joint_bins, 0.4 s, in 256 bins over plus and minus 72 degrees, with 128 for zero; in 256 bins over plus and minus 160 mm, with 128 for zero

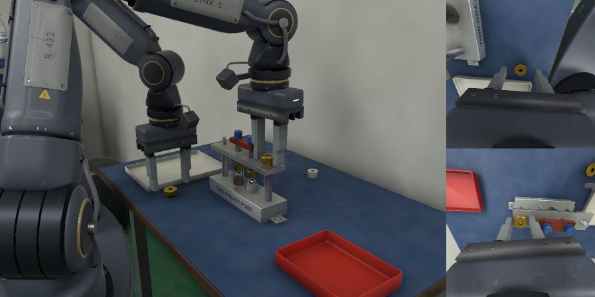R joints -74 47 -73 94 26 74 158, 429 -64 118, 0 0 -100, -35 94 0, 36. L joints -67 16 -37 129 -10 49 -40, 283 90 35, -1 0 -100, -97 -22 1, 60. Torso joints 380. Base. Camera 130 -674 367, 31 89 -33, 94 -34 -3

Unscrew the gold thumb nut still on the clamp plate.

127 128 128 128 128 128 129 36 128 128 128 128 128 128 128 139 128 128 128 128
